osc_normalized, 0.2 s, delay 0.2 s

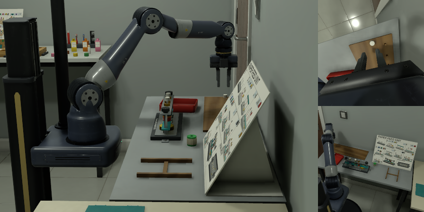R 585 276 69, 0 -1 -100, 100 0 0, 29. Base. Camera 464 -1880 570, -7 96 -27, 100 6 -2

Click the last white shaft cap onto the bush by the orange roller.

[0.007, 0.009, -0.003, 0.005, 0.012, -0.001, 0.47, 0.000, 0.000, 0.000]
